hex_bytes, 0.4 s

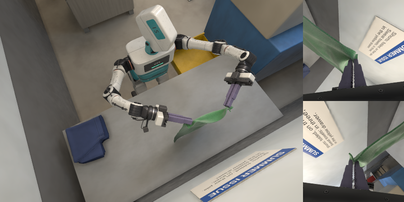R 161 793 177, 97 21 -15, -6 75 66, 6. L 359 800 262, -44 21 -87, 50 -75 -43, 5. Base. Camera 2154, -2 94 33, 100 2 0

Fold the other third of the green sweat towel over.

7F27FB8028157F380DF147F080A7F4800800800F23800800800
